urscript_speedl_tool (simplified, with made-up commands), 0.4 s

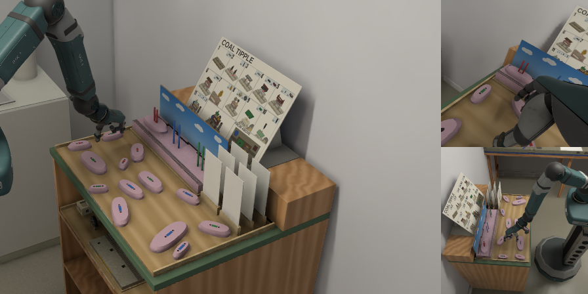R -291 1067 1708, -16 96 25, 78 -3 62, 51, tips 15 1 124, 15 92 125, 6 43 74. Camera 1161, 4 54 84, 100 -7 0

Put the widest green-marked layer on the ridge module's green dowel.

speedl(in_tool([-0.049, -0.166, 0.086, -0.01, 0.05, -0.03]), a=5)
rq_move(118)
set_thumb([0.000, 0.000, 0.000])
set_index([0.000, 0.000, 0.000])
set_middle([0.000, 0.000, 0.000])
